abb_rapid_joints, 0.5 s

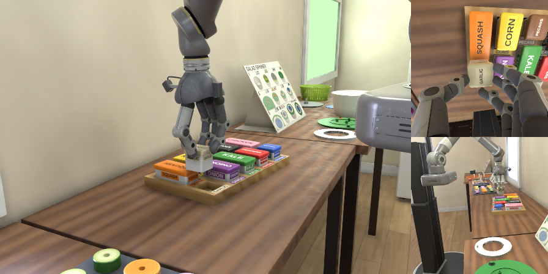R joints -64 46 -57 115 33 57 51, 524 142 985, 0 -5 -100, 7 -100 5, 49, tips 0 -33 175, 30 36 179, 0 39 179, -30 9 171. Torso joints 856. Base. Camera -97 770 1220, 67 -70 -24, -72 -69 -2
MoveAbsJ [-64.1,46.0,-57.2,114.5,33.4,56.7,50.7], vmax, fine, tool0;
g_MoveTo 48.9;
Set_thumb [0.0,-33.2,174.6];
Set_index [30.3,36.3,178.7];
Set_middle [0.0,39.1,178.6];
Set_ring [-30.3,8.6,171.4];
Set_torso [856.4];
Set_base [0.0,0.0,0.0];

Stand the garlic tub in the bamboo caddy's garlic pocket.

MoveAbsJ [-61.9,50.3,-53.9,113.9,39.2,54.0,49.2], vmax, fine, tool0;
g_MoveTo 34.0;
Set_thumb [0.0,5.9,157.6];
Set_index [30.3,8.9,171.0];
Set_middle [0.0,10.2,171.3];
Set_ring [-30.3,8.5,171.3];
